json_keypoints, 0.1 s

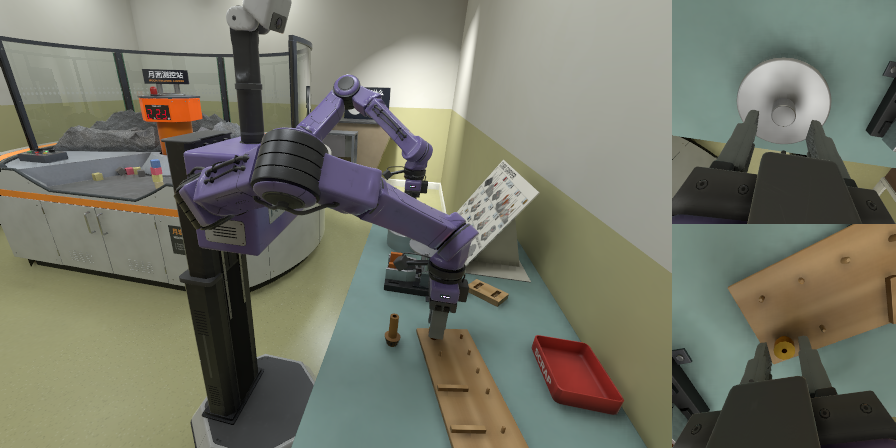R 549 -202 44, 0 0 -100, 0 -100 0, 34. L 469 261 116, 0 0 -100, 0 -100 0, 57. Base. Camera 466 -782 507, -22 89 -40, 97 24 2
{"right": {"points": [548.8, -202.4, 163.7, 548.8, -175.3, 43.8, 548.9, -229.3, 43.7]}, "left": {"points": [469.4, 260.8, 235.8, 469.3, 222.3, 115.8, 469.3, 299.7, 115.9]}, "base": [0.0, 0.0, 0.000]}

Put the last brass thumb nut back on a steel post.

{"right": {"points": [547.5, -202.5, 156.6, 548.2, -175.9, 36.5, 548.4, -229.9, 36.7]}, "left": {"points": [469.1, 260.7, 235.9, 469.1, 222.3, 115.8, 469.1, 299.7, 116.0]}}
